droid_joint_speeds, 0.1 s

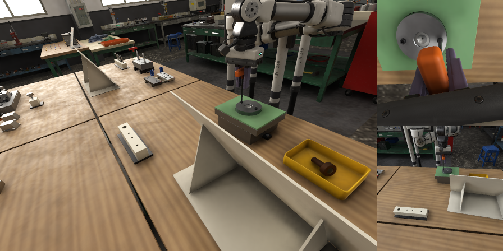R joints -103 99 71 128 -108 -99 148, 522 218 168, 0 1 -100, 7 -100 -1, 17. Torso joints 627. Base. Camera 1045 574 429, -49 -66 -56, -75 65 -11

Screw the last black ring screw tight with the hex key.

[0.00, 0.02, -0.06, -0.06, -0.05, -0.05, 0.04, 1.00, 0.000, 0.000, 0.000, 0.00]
